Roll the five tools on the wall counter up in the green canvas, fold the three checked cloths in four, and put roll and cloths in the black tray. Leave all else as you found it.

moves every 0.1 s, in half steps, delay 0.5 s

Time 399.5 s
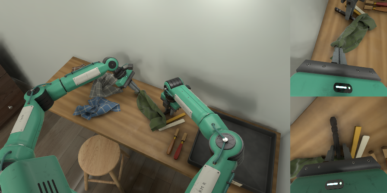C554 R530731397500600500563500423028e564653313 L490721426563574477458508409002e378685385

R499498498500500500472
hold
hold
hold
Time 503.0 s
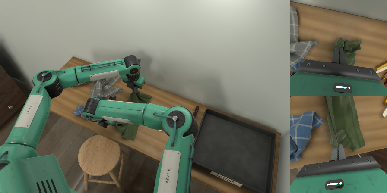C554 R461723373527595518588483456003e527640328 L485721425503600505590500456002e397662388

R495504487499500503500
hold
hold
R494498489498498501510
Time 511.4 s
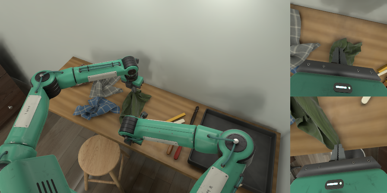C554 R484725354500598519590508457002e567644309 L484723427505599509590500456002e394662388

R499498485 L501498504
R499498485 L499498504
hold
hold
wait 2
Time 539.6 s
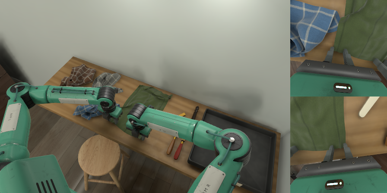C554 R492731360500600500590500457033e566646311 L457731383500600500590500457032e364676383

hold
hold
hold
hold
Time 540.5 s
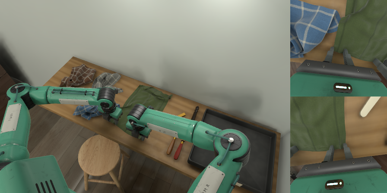C554 R491731360500600500590500457032e566647311 L457732383500600500590500457032e364677383

hold
R501502497500500500496 L499502498500500500496
hold
hold
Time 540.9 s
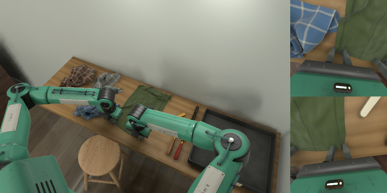C554 R491731360500600500590500457025e566647311 L457732383500600500590500457025e364677383

hold
R501502497500500500495 L499502498500500500495
hold
L499502498500500500497
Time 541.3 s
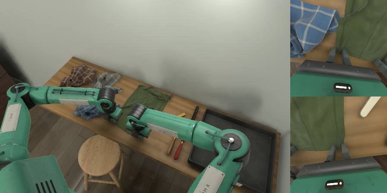C554 R491731360500600500590500457021e566647311 L457732383500600500590500457021e364677383

hold
R501502497499500498495 L499502498500500500496
hold
R501502497500500500497
hold
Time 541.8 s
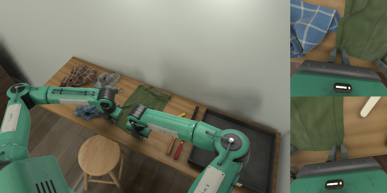C554 R491731360500600500590500457016e566647311 L457732383501600500590500457014e364677383

R503502497500500500497 L499502498501502502497
hold
R501502497500500500505 L497502499500500500497
hold
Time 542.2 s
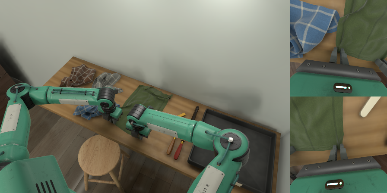C554 R491731360500600500590500457007e565647311 L457732383501600500590499457011e364677383

R503502497497502499497 L497502499
hold
R503502497500500500500 L497502499501500502497
hold
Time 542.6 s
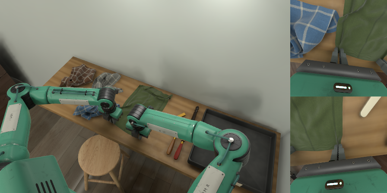C554 R491731360500600501590500457003e566647311 L458732383501600500590499456002e364677383

hold
R504502494499500498504 L497502499501500502504
hold
hold
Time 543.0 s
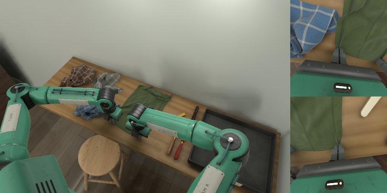C554 R491731360500600500590500456002e565647311 L458732383501600500590499456002e364677383

hold
hold
R510498492 L501496496
R515492488 L504490492
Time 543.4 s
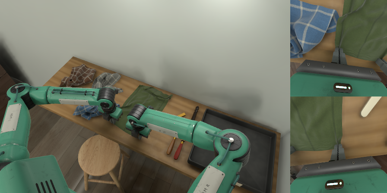C554 R491731360500600501590501457002e566647311 L458732383501600500590499456002e364677383

R520486485 L508486487
R523482481 L508482480
R522488479 L505486477
R517494477 L500494477
R513500476e509492490 L495500474
R513502476 L492502471
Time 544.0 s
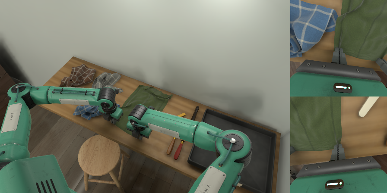C554 R492731359499600501590501457002e567647310 L459731382501600500590499456002e365677383

R509504478 L488504472
R507506478 L486506473e496498499
R504506482 L486506479
R505506485 L488504485
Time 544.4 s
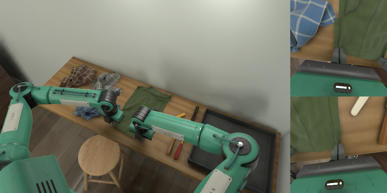C554 R495729355499600501590501457002e570645307 L460730376501600500590499456002e367677384

L491502493
hold
hold
R507500495499500496510 L494500500501500502510
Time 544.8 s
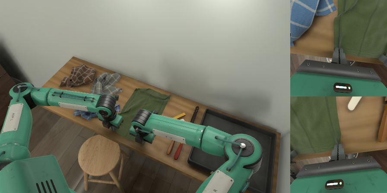C554 R495730352499600501590501457002e571645306 L459731371502600500590498456002e366677383

R507500495499500496507 L494500500501500502508
hold
hold
R501498497500502500510 L501498497501500502509
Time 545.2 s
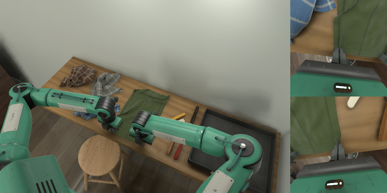C554 R495730351499600501590501457002e572645306 L459731370502600500590498457002e366677383

R499500498
hold
hold
R499498498500498500510 L501500497500500500509
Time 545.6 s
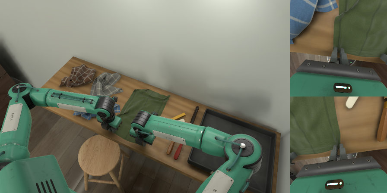C554 R496731351500600500590500457009e572645306 L458731370501600500590499457010e365677383

hold
hold
hold
R501482497 L497482499
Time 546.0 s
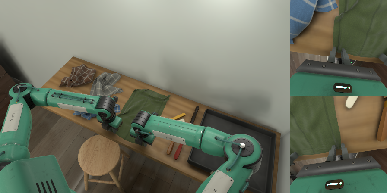C554 R496731351500600500590500456019e571645306 L458731370500600500590500457019e366677383

R503464497 L496466499
R505450496500502500500 L494450500500502500503
R509446497500504500500 L490442501501504497503
R519452506500510500500 L485446505501514496500
R531462517500516500500 L481452511499524492500
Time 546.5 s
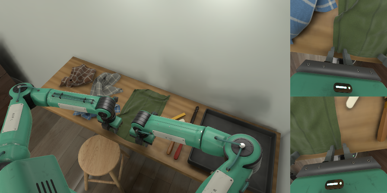C554 R496731351500600500590500457029e571645306 L458732370500600500590500457028e366677383

R542470530500520500500e513488483 L476460515499532490500
R552474539500522500500e510490486 L471462519499532490500
R559478547500522500500e511496488 L467466520499532490500
R563480552500522500500 L467468522499532490500
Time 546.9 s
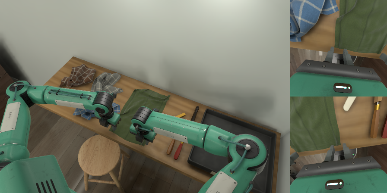C554 R497722351500600500590500456029e573640303 L457723371501600500589499455031e364673383

R563484552500522500500 L467474522499532490500
R557490548502522499500 L470478523499532490500
R548494540502520499500 L472486523500532489500
R542496534502516499500 L476488521501532491500
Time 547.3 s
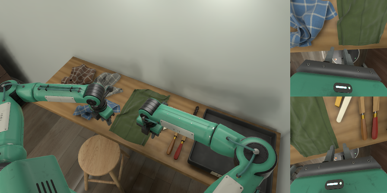C554 R505715357500600500583500444029e575637300 L452714374508600498578493438031e355670381

R538498529500514500500 L479492520503532490500
R535502528500514500500 L481492519505532490500
R533504527500514500500 L482492521505532490500
R532504525502512499500e493504509 L483494523505532490500e480496486
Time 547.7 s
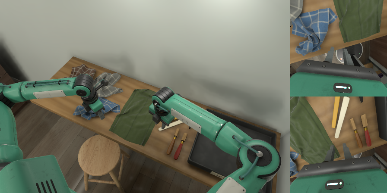C554 R518712368500600500573500432029e577638298 L445708379514599494561486422031e345669376

R532506525502512499500 L485494524505532490500
R529506522502514499500 L487494524505532490500
R526512520500514500500 L487494524505532490500
R526514520500514500500 L490496525505532490500
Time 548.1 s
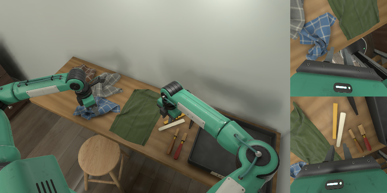C554 R526712376500600500565500424029e577640299 L440707384520598492540484410031e339669372

R520514516500512500500 L491496522505528490500
R517512513502510499500 L493496517505524490500
R511510507502508499500 L496496512504518492500
R508508504 L496496508503514497500
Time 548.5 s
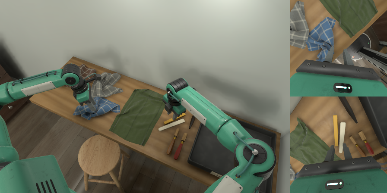C554 R532713381500600500557500418029e576641300 L437706389526596489516485403031e334668369

R504504501500502500500 L499498503
L502498499500502500500
hold
hold
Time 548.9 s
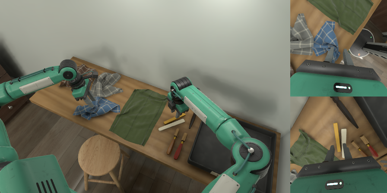C554 R537717386500600500549500413029e575644302 L434705395531594486493488401031e332669367

R499506498
R499518498
R499530498500502500500
R500536500500504500497
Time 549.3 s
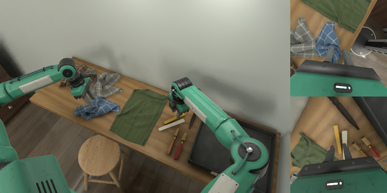C554 R537718387500600500547500412029e575644302 L434705396531594485488488401031e333670368

R498538501
R498532501
R497522499
R499516496500502500500
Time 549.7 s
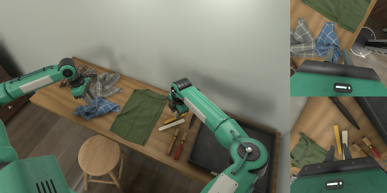C554 R537721387500600500547500412029e575646303 L434705396531594485488488401031e333670368

hold
hold
hold
R501502497502500499495
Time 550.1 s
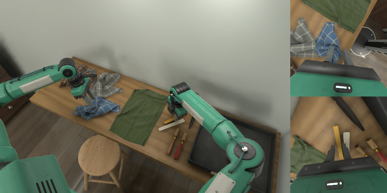C554 R537728387500600500546500411026e574650304 L434705396531594485488488401031e333670368

hold
R501502497500500500495
hold
R501502497500500500495
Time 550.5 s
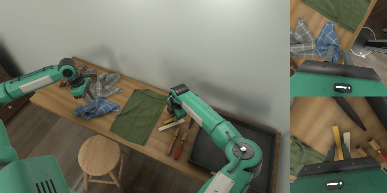C554 R536729387500600500545500411026e574650305 L434705396531594485488488401031e333670368

hold
R499502498500500500495
hold
hold
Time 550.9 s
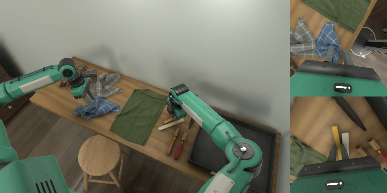C554 R536729387500600500545500411016e574650305 L434705396531594485488488401031e333670368

R497488499503504501504 L499498498
R491474499503510501500
R483460500500516500500
R477458500500522500500e483476512
R469470502500528500500e478478516
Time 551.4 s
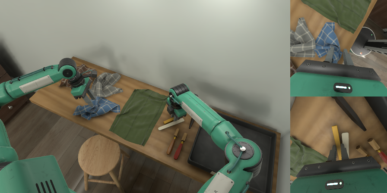C554 R536729387500600499545499411015e574650305 L434705396531594485488488401031e333670368

R463488504500530500500 L501498497
R454498508500532500500
R448498510500534500500
R445498511503534501500
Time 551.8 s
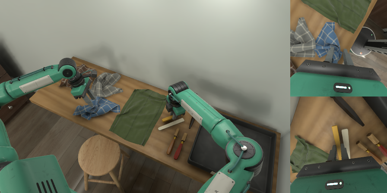C554 R534724388500600500537500407015e573648305 L434705396531594485488488401031e332670367

R441498512503534501500
R438498511500532500500
R436498512500532500500
R439498513502532499500
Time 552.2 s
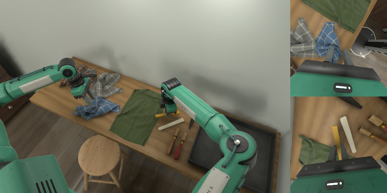C554 R524722390500600499512499401015e567644309 L434705396531594485488488401031e333669367

R445498511503532501500
R450498509501530502500
R456500507501528502500e459498523
R460508508500520500500e460502520
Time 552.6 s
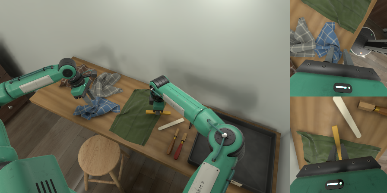C554 R513722392500600499491499400015e561644314 L434705396531594485488488401031e333669367

R464518506502514499500
R472524504502510499500
R477526502500508500500
R484520502
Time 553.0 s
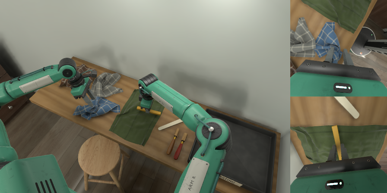C554 R501722395500600500468500405015e553644319 L434705396531594485488488401031e333669368

R489514500500504500500
hold
R499500496
R501498497
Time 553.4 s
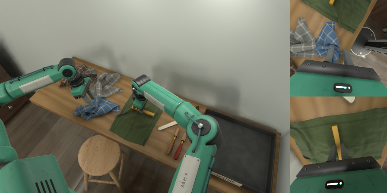C554 R494726396500600500459500409015e547645322 L434705396531594485488488401031e333670368

hold
hold
hold
hold
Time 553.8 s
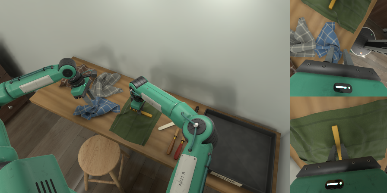C554 R492729397500600500456500410015e544647324 L434705396531594485488488401031e333670368

hold
R501498497500500500510
hold
R501498497500500500508
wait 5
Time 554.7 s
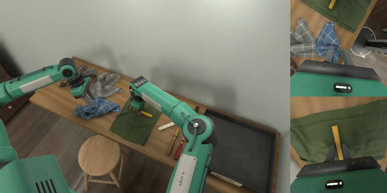C554 R492729397500600500456500410025e544647324 L434705396531594485488488401031e333670368

R503482497501496502500
R505466496501492502503
R511454494500488500500
R517454494500482500500
R527460493500476500500
R536470494500470500500
R544478491500468500500
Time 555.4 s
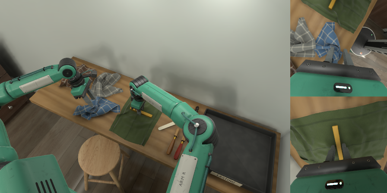C554 R492727397500600500458500409024e544647323 L434705396531594485488488401031e333670368

R550480491500466500500
R556482491500466500500
R561482491500466500500
R565484492500468500500
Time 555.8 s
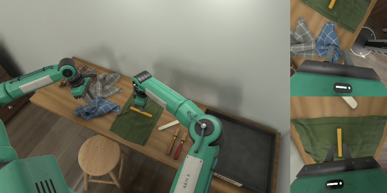C554 R496719396500600500472500404027e548642321 L434705396531594485488488401031e333670368

R567486491499468498503
R567490491499468498500
R567492491500466500500
R564494490500466500500
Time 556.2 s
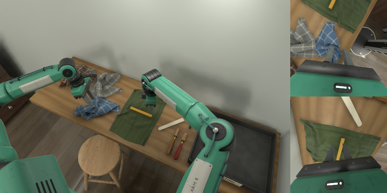C554 R507715395500600500496500400027e555642317 L434705396531594485488488401031e333670368

R562494491500468500500e524504483
R556496491500468500500e520502485
R552496492501468497500
R552500490501466497500
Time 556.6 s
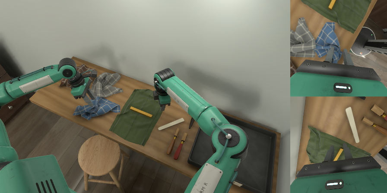C554 R523712394500600500523500403030e564642311 L434705396531594485488488401031e333670368

R552500492501466497500
R550500493501468497500
R550500491503468497500
R548500492503468497500
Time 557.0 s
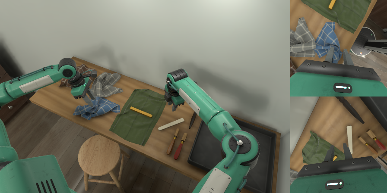C554 R533712393500600500543500410030e569642307 L434705396531594485488488401031e333670367

R550500491503468497500
R548502492501466497500
R546504492501468497500
R540506494501470497500
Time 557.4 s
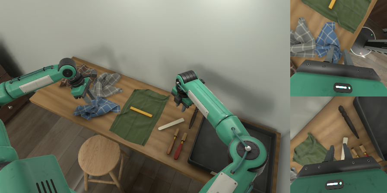C554 R544712392502600502563500423030e573643303 L434705396531594485488488401031e333670367

R536506494502474499500
R527504493502480499500
R519502493502486499500
R509500497
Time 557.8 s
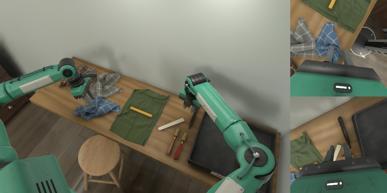C554 R554713391503600504580500441030e578645299 L434705396531594485488488401031e333670367

hold
R501498497
hold
R501500497
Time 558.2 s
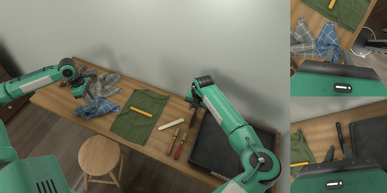C554 R561714390503600506589500455030e581647296 L434705396531594485488488401031e333670367

R501508497
R501518497498500501500
R504530499496500501500
R504536501496500501500
R506542500496500501500
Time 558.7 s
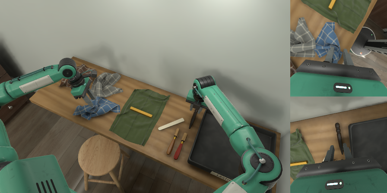C554 R562714390503600506590500457030e581647296 L434705396531594485488488401031e333670367

R504542501496500501500
R504538501496500501500
R504532501497500503500
R504524499
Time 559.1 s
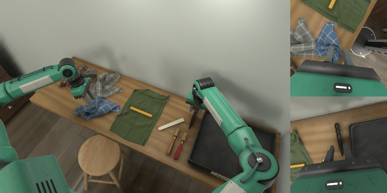C554 R562720390502600504590500457030e581650297 L434705396531594485488488401031e333670367

R502516499498500501500
R502506499
hold
hold
